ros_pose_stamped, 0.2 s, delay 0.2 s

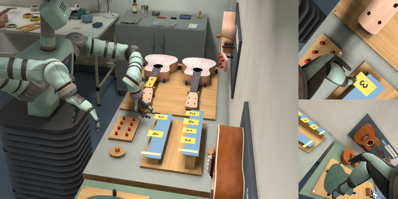R 381 -435 287, 0 0 -100, 97 -25 0, 81, tips 13 -10 103, 18 89 104, 3 90 105. L 507 58 45, 82 1 -57, 57 1 82, 11, tips 12 -23 104, 13 -56 105, 5 -37 62. Base. Camera 779 -1355 934, -17 86 -49, 98 20 2
right_pose: {position: {x: 0.3810, y: -0.4345, z: 0.2868}, orientation: {x: 0.792, y: 0.610, z: 0.002, w: 0.000}}
right_gripper: {position: 0.0806}
right_thumb: {thumb_x: 0.0126, thumb_y: -0.0103, thumb_z: 0.1033}
right_index: {index_x: 0.0178, index_y: 0.0890, index_z: 0.1043}
right_middle: {middle_x: 0.0034, middle_y: 0.0896, middle_z: 0.1053}
left_pose: {position: {x: 0.5075, y: 0.0579, z: 0.0453}, orientation: {x: 0.623, y: 0.631, z: 0.327, w: 0.326}}
left_gripper: {position: 0.0109}
left_thumb: {thumb_x: 0.0123, thumb_y: -0.0228, thumb_z: 0.1042}
left_index: {index_x: 0.0128, index_y: -0.0561, index_z: 0.1053}
left_middle: {middle_x: 0.0053, middle_y: -0.0365, middle_z: 0.0621}
base: {forward: 0.0000, left: 0.0000, turn_left: 0.000}

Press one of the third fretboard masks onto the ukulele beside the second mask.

right_pose: {position: {x: 0.3813, y: -0.4346, z: 0.2867}, orientation: {x: 0.792, y: 0.610, z: 0.002, w: 0.000}}
left_pose: {position: {x: 0.5304, y: 0.0587, z: 0.0420}, orientation: {x: 0.623, y: 0.632, z: 0.327, w: 0.324}}
left_gripper: {position: 0.0005}
left_thumb: {thumb_x: 0.0123, thumb_y: -0.0291, thumb_z: 0.1043}
left_index: {index_x: 0.0129, index_y: -0.0475, index_z: 0.1054}
left_middle: {middle_x: 0.0053, middle_y: -0.0365, middle_z: 0.0622}
base: {forward: 0.0001, left: 0.0000, turn_left: 0.000}
